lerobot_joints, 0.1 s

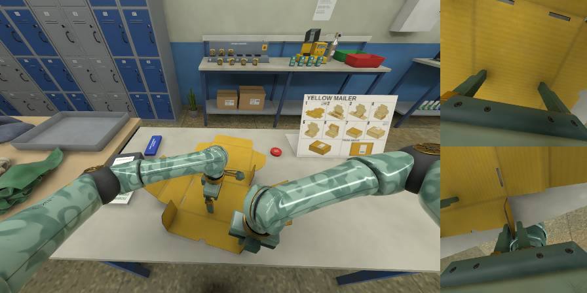R joints 92 24 -109 130 96 -86 144, 303 -53 837, -3 9 -100, -17 -98 -8, 15. L joints 69 19 -80 94 98 -111 7, 460 53 795, 0 0 -100, -98 18 0, 110. Torso joints 282. Base. Head 5 43. Camera 170 8 1323, 73 7 -67, 9 -100 0
{"right_j1.pos": 92.2, "right_j2.pos": 24.3, "right_j3.pos": -108.6, "right_j4.pos": 129.7, "right_j5.pos": 95.7, "right_j6.pos": -86.5, "right_j7.pos": 143.6, "right_grip.pos": 13, "left_j1.pos": 69.2, "left_j2.pos": 19.3, "left_j3.pos": -79.6, "left_j4.pos": 93.7, "left_j5.pos": 97.6, "left_j6.pos": -111.0, "left_j7.pos": 7.3, "left_grip.pos": 100, "t1.pos": 281.7, "forward.pos": 0.0, "left.pos": 0.0, "turn_left.pos": 0.0, "pan.pos": 5.3, "tilt.pos": 42.5}

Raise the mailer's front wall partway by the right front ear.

{"right_j1.pos": 92.4, "right_j2.pos": 24.4, "right_j3.pos": -108.5, "right_j4.pos": 129.5, "right_j5.pos": 96.0, "right_j6.pos": -86.4, "right_j7.pos": 143.3, "right_grip.pos": 12, "left_j1.pos": 68.2, "left_j2.pos": 19.2, "left_j3.pos": -79.6, "left_j4.pos": 92.9, "left_j5.pos": 96.0, "left_j6.pos": -109.9, "left_j7.pos": 6.3, "left_grip.pos": 100, "t1.pos": 281.0, "forward.pos": 0.0, "left.pos": -0.1, "turn_left.pos": 0.0, "pan.pos": 5.2, "tilt.pos": 42.5}
